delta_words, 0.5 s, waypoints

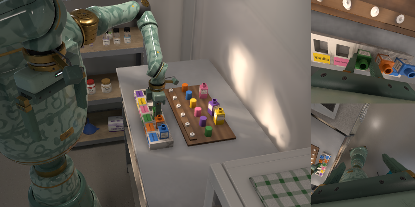R -187 379 476, 0 100 0, -54 0 -84, 110. L 5 817 1065, -1 100 -1, 22 -1 -98, 35. Base. Camera 879, 0 59 81, 100 0 0

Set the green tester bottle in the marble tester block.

R right 0 L left 1 down 4 open 10 B500500500
